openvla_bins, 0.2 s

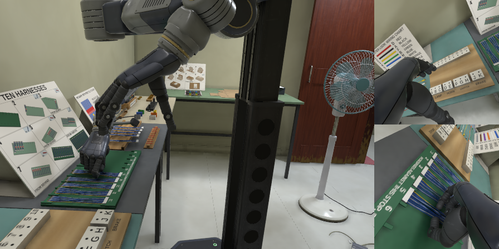R -288 165 835, -15 95 28, 0 28 -96, 8, tips 17 30 107, 18 62 108, 7 44 66, -10 42 59, -21 41 53. L -87 1 465, -4 96 28, 98 -1 19, 96, tips 15 12 123, 21 -106 124, 4 -106 125, -13 -107 122, -28 -104 102. Base. Camera 411, 4 -96 -28

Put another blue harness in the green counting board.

128 125 127 129 129 126 27 127 125 129 128 131 129 128 128 128 128 128 128 128 128 128 128 128 128 128 128 128 255 128 128 128 128 128 128 128 128 128 128 128 128 128 128 128 128 128 128
